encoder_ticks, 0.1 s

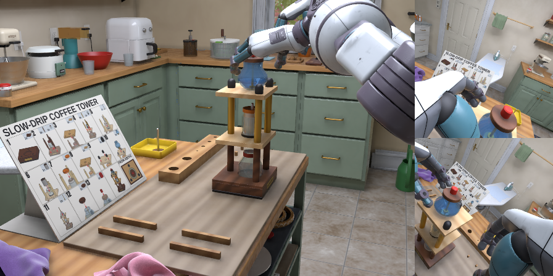R joints 151 41 -70 115 94 -91 53, 602 -35 403, 0 0 -100, 90 43 0, 37, tips 22 29 153, 34 86 155, 9 87 154. L joints 8 110 64 136 76 -67 128, 625 198 382, 46 -61 -64, -78 -62 2, 95, tips 21 0 153, 34 -115 155, 9 -116 155. Torso joints 275. Base. Camera 159 1355 559, 45 -84 -30, -88 -47 0
3768,2514,1257,3357,3117,1009,2648,37,22,29,153,34,86,155,9,87,154,2134,3303,2772,3596,2914,1282,3502,95,21,0,153,34,-115,155,9,-116,155,275,0,0,2048

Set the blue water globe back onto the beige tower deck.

3769,2513,1257,3357,3117,1008,2648,37,22,30,153,34,87,155,9,87,154,2181,3262,2786,3582,2979,1250,3431,95,22,0,153,33,-116,155,9,-116,155,275,0,0,2048
